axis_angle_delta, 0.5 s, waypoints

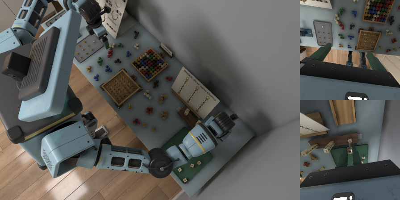R 571 -492 141, 0 0 -100, 17 -98 0, 15. L 382 193 292, 0 0 -100, 0 -100 0, 110. Base. Camera 215 -527 1310, 17 29 -94, 82 -57 -3

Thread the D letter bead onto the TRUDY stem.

right position: 0.0 0.0 -5.9; gripper: 0.0
left position: 0.0 0.0 0.0
base: 0.0 0.0 0.0
